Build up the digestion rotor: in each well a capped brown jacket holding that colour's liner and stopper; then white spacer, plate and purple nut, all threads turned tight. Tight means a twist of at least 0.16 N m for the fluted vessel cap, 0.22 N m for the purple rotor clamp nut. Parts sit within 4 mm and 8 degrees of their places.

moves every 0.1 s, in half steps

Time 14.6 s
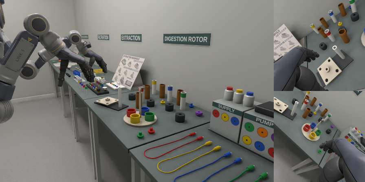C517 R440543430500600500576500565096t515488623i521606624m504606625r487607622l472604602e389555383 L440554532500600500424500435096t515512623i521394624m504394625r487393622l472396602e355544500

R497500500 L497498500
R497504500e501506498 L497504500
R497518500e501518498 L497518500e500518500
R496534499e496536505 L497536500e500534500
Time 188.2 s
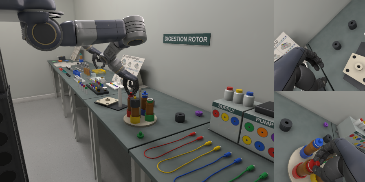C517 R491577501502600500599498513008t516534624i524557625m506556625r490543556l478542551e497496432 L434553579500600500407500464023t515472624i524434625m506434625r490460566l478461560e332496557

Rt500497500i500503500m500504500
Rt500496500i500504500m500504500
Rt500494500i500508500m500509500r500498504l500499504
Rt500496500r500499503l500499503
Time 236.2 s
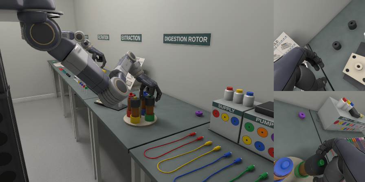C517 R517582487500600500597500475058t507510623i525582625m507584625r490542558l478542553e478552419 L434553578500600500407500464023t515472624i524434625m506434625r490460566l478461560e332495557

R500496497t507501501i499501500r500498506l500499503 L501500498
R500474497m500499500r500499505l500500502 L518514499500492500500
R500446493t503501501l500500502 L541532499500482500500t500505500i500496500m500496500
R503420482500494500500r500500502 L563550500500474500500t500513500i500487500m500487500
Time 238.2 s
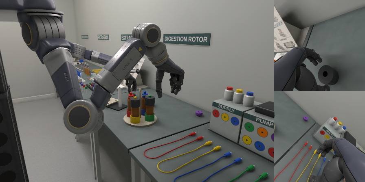C517 R528551417501600501580499560057t515510624i524583625m506583625r490540566l479539560e462555370 L490599581500600500461500408060t515491624i524416625m506416625r490460566l478461560e404525559

R500506490500496500500
hold
hold
hold
hold
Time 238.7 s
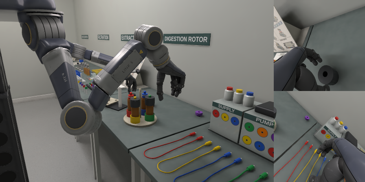C517 R529553414500600501578499563057t515510624i524583625m506583625r490540566l479539560e462555370 L490599581500600500461500408060t515491624i524416625m506416625r490460566l478461560e404525559

hold
R497498500
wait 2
L498516499
L498532499t500494501i500504500m500504500
L498538499t500487501i500512500m500512500
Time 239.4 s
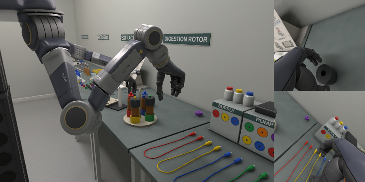C517 R529553414500600500578499563057t515510624i524583625m506583625r490540566l479539560e462555370 L490603581500600500461500408058t515490624i524417625m506417625r490460566l478461560e404527558

L497532500t501492500i500503500m500503500r500500499
L497518500t500499500i500502500m500502500r500499500
Lt501491499i499505500m500504499r500500499l501500499
R497500500 Lt502480496i499511498m500510497r500500497l501500497
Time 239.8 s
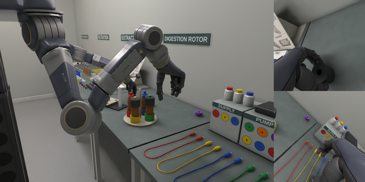C517 R529553414500600500578499563057t515510624i524583625m506583625r490540566l479539560e462555370 L490607582500600500461500408048t515485625i524421625m506422625r490460566l478461560e405529556

Lt503471493i498515497m500514496
L498500499r500500497l500500497
Lt502471492i499516497m500514496r500500497l500500498
Li499516497l500500498
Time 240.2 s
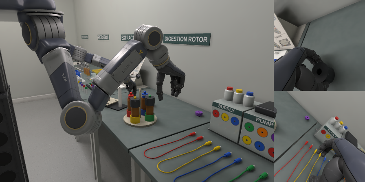C517 R529553414500600500578499563057t515510624i524583625m506583625r490540566l479539560e462555370 L491607581500600500461500408044t515482624i524423625m506423625r490460562l479460556e405529556

Lt502472493r500500497l501499498
hold
L497500498r500499497l500499498e506494499
hold
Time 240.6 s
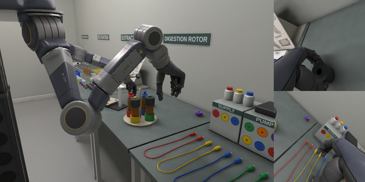C517 R529553414500600500578499563057t515510624i524583625m506583625r490540566l479539560e462555370 L490607581500600500461500408044t515482624i524423625m506423625r490460559l479459553e405529556

hold
Lr499499499l500499498
hold
L497488500
L497464500r500499499
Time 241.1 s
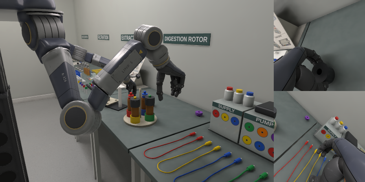C517 R529553414500600500578499563057t515510624i524583625m506583625r490540566l479539560e461555370 L490607581500600500461500408044t515482624i524423625m506424625r490459557l478458551e405528557

L500432500
L500408497e490458523
L498398489500496500500e494452521
L497400475500492500500e502454514
